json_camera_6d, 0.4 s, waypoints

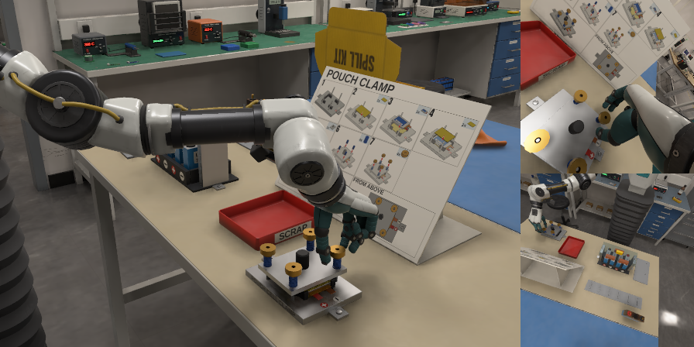R 124 121 832, 1 92 39, 73 -28 63, 41, tips 15 19 124, 23 74 125, 6 75 125, -10 40 66, -22 39 60. Base. Camera 514, -1 -92 -40
{"arm": {"position": [0.124, 0.121, 0.832], "rotation": [-0.687, -0.279, 0.671, 0.726, -0.277, 0.629], "gripper": 0.041, "thumb": [0.015, 0.019, 0.124], "index": [0.023, 0.074, 0.125], "middle": [0.006, 0.075, 0.125], "ring": [-0.010, 0.040, 0.066], "little": [-0.022, 0.039, 0.060]}, "base": [0.000, 0.000, 0.000]}

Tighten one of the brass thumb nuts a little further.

{"arm": {"position": [0.123, 0.121, 0.832], "rotation": [-0.696, -0.276, 0.663, 0.718, -0.282, 0.636], "gripper": 0.026, "thumb": [0.015, 0.028, 0.125], "index": [0.023, 0.066, 0.125], "middle": [0.006, 0.067, 0.125], "ring": [-0.010, 0.040, 0.067], "little": [-0.021, 0.039, 0.060]}, "base": [0.000, 0.000, 0.000]}
